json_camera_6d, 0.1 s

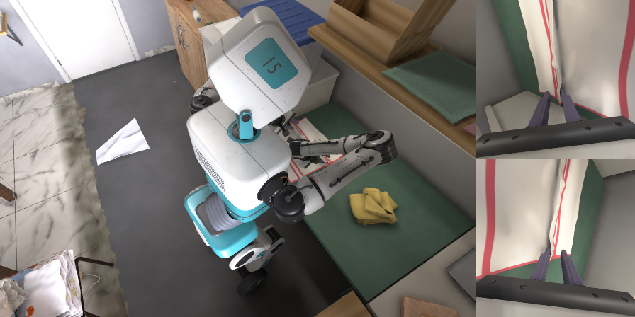R 394 -3 1193, 65 12 75, 59 -70 -40, 27. L 280 -171 1320, 57 3 82, -60 70 39, 27. Base. Camera 1452, -4 -58 -81
{"right": {"position": [0.394, -0.003, 1.193], "rotation": [-0.477, -0.703, 0.527, 0.591, -0.701, -0.400], "gripper": 0.027}, "left": {"position": [0.280, -0.171, 1.320], "rotation": [0.561, 0.715, -0.418, -0.598, 0.699, 0.393], "gripper": 0.027}, "base": [0.000, 0.000, 0.000]}

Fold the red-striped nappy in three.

{"right": {"position": [0.397, -0.006, 1.191], "rotation": [-0.477, -0.702, 0.529, 0.591, -0.701, -0.399], "gripper": 0.036}, "left": {"position": [0.283, -0.175, 1.318], "rotation": [0.561, 0.715, -0.418, -0.596, 0.699, 0.395], "gripper": 0.036}, "base": [0.000, 0.000, 0.000]}
